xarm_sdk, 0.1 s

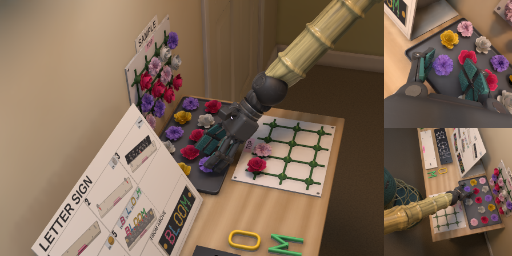R 783 60 41, 38 58 -72, 83 -56 -1, 66. Base. Camera 110 869 963, 52 -58 -62, -77 -64 -5
arm.set_servo_cartesian([783.3, 59.6, 40.6, -179.2, -43.5, 55.6])
arm.set_gripper_position(500)
base.move(0.0, 0.0, 0.0)

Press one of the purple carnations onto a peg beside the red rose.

arm.set_servo_cartesian([782.6, 59.5, 40.2, -179.2, -43.6, 55.6])
arm.set_gripper_position(257)
base.move(-0.1, 0.0, 0.0)
